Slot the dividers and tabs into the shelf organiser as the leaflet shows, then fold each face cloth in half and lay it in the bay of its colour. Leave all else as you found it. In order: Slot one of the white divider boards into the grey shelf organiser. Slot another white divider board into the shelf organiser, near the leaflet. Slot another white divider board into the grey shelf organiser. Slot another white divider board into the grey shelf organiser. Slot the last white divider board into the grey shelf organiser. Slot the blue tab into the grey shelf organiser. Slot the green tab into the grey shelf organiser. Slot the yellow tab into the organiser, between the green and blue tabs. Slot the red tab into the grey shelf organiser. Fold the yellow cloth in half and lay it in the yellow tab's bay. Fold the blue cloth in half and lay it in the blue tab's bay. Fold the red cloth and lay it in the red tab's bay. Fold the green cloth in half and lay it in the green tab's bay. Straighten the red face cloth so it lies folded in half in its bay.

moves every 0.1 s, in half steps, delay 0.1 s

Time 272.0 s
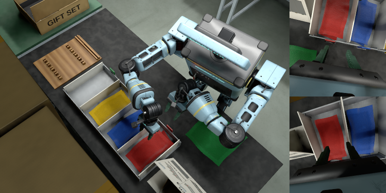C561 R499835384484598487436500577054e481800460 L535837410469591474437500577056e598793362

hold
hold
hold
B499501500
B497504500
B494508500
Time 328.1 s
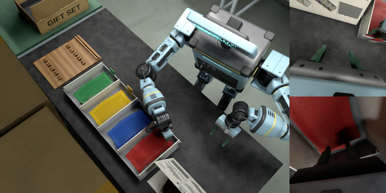C561 R527868393510599498457506590049e503821468 L591829371469591474435500576070e680792362

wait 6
R502504501500500500504
R501506498500498500500
R502506497501498498505
R502504497501498498500
R502506497502498501504
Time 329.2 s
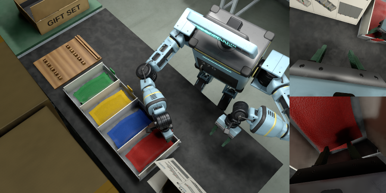C561 R527868393510599499456505589057e504821467 L591829371469591474435500576070e680792362

R504506495
R502504497500498500500
hold
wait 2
R500504497
R498504496
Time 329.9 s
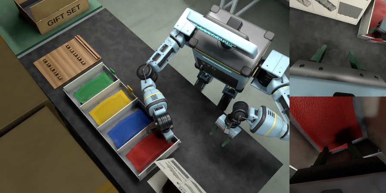C561 R528868392509600500455504589061e505820466 L591829371469591474435500576070e680792362

R496504492
R493504492
R493504492
R492506494
R494506495
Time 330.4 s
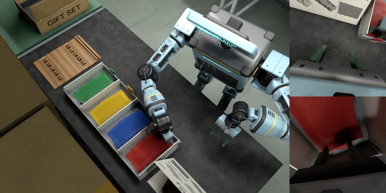C561 R526868391510600500455505589061e505820465 L591829371469591474435500576070e680792362

R495504496
hold
hold
hold
R500498500
R500496500
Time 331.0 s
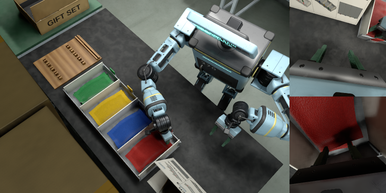C561 R526868390510600500455505589061e506820465 L591829371469591474435500576070e680792362

R498492499
R498488499500500500496
R500488503498502499500
R501492506498504499491
R498496509498506499495
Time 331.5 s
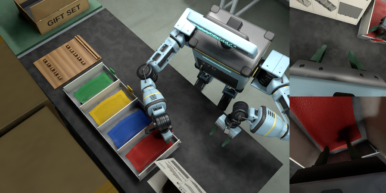C561 R526865391510599499456505590050e504819466 L591829371469591474435500576070e680792362

R500498510498506499497
R500500510498506499500
R499500507498506499493
R501500506500506500500
R500500503500504500500
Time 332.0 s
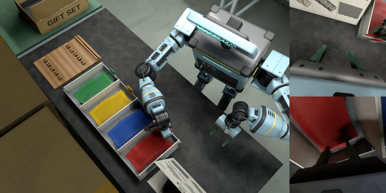C561 R526865393511599497461507592052e503820469 L591829371469591474435500576070e680792362

R500502503
hold
R500500500
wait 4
R502502501
R505502504
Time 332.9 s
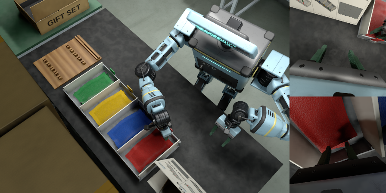C561 R526865394511599497462507592045e502820469 L591829371469591474435500576070e680792362

hold
hold
R500506500
R500510500
R500510500
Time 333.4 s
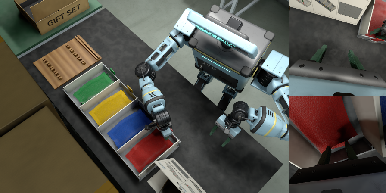C561 R526866394511599497462507592045e502821469 L591829371469591474435500576070e680792362

R500508500
R500506500
hold
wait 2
R500502500
R500504500
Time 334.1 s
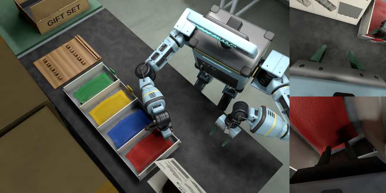C561 R526867394511599497462507592045e503822469 L591829371469591474435500576070e680792362

R500506500
R500506500
hold
R500504500
hold
R500504500
R500504500
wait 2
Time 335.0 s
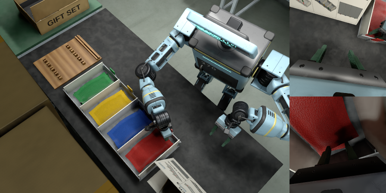C561 R526868394511599497462507592045e503822469 L591829371469591474435500576070e680792362

hold
R500504500
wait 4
R500506500500500500504
R501504498500498500500
R502504497500496500508
R504504495501494498500
R504504495501494498512
R505504497500496500500
hold
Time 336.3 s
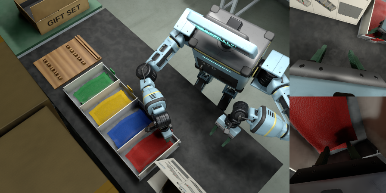C561 R527868393511599498458506591056e504822468 L591829371469591474435500576070e680792362

R501504498500498500500
hold
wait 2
R500506500500498500504
R500506500500496500500
R500506500500494500507
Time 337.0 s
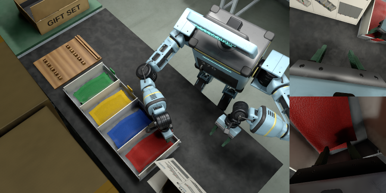C561 R527868393510599498456506590060e504822468 L591829371469591474435500576070e680792362

R502506501503494500500
R502506501503494500505
R500506500500494500500
R500506500500494500505
R500506500502494501500
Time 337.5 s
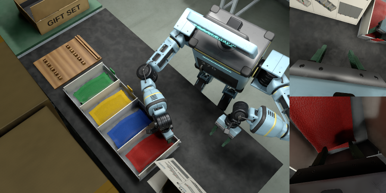C561 R528868393510599500452505587072e505821467 L591829371469591474435500576070e680792362

hold
R500506500500498500500
hold
hold
R500498500
R497492500
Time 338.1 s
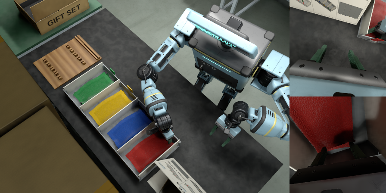C561 R528868393510600501450504586072e505821466 L591829371469591474435500576070e680792362

R497484500
R498474499
R495468493499498502500
R492468491498496503500
R487470490498494503500
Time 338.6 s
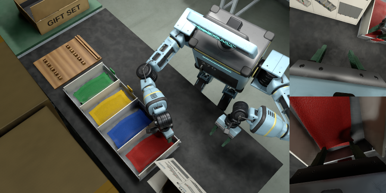C561 R527861391509600500448505586072e504818465 L591829371469591474435500576070e680792362

R486470489499494504500
R484468488498494506500
R487468487496494505500
R487470487496496505500
R486470489498496506500
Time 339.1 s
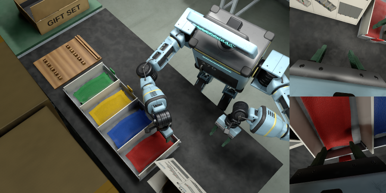C561 R523853388504600498444505583072e504812463 L591829371469591474435500576070e680792362

R486472489499494504500
R489476489499494504500
R492480491498496503500
R494486495
hold
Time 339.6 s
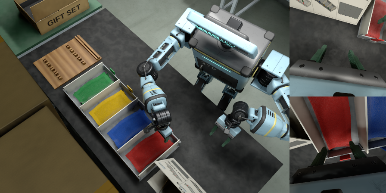C561 R520847386501600496440504580072e505808461 L591829371469591474435500576070e680792362

R498498499
hold
hold
R501492506
R500482513
R501472518e483484512
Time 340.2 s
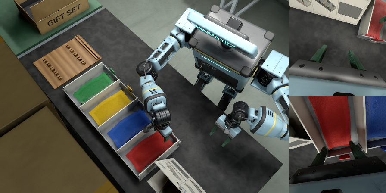C561 R520845387501600496440504580072e504807462 L591829371469591474435500576070e680792362

R501466524e478472515
R502462527e476466517
R500462526e478464518
R501470521500500500500e483470515
R502478514e490476510
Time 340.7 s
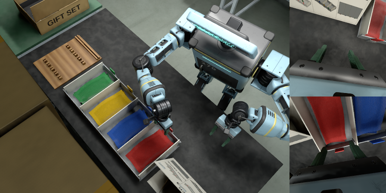C561 R520835393501600496441504580072e498799467 L591829371469591474435500576070e680792362

R501490508
R500498503
hold
hold
hold
B493501500
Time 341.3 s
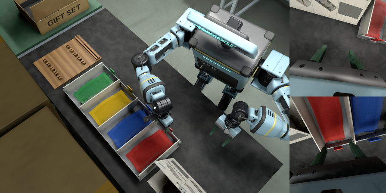C561 R520834394501600496441504580072e498798467 L591829371469591474435500576070e680792362

B482504500
B469506499
B458508499
B449510499
B443512500
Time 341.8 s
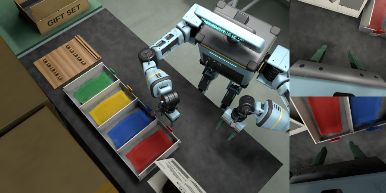C561 R534834407501600496441504580072e511798479 L604829383469591474435500576070e693792374

B439513499
B438513499
B440512499
B445511500
B452509499
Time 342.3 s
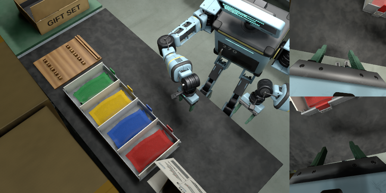C561 R560834429501600496441504581072e537798501 L630829405469591474435500576070e719792395

B461508499
B472506500
B485503500
hold
hold
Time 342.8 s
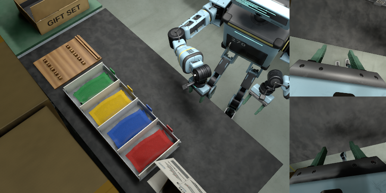C561 R570834438501600496441504581072e547798510 L640829413468591474435500576070e729792404

hold
hold
hold
hold
hold
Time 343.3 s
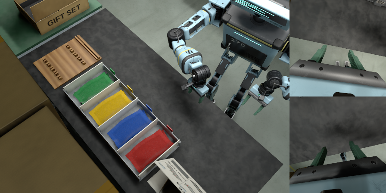C561 R569834437501600496441504581072e547798510 L639829413469591474435500576070e728792403

hold
hold
hold
hold
hold
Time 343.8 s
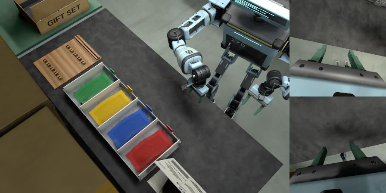C561 R569834437501600496441504581072e547798510 L639829413469591474435500576070e728792403

hold
hold
hold
hold
hold
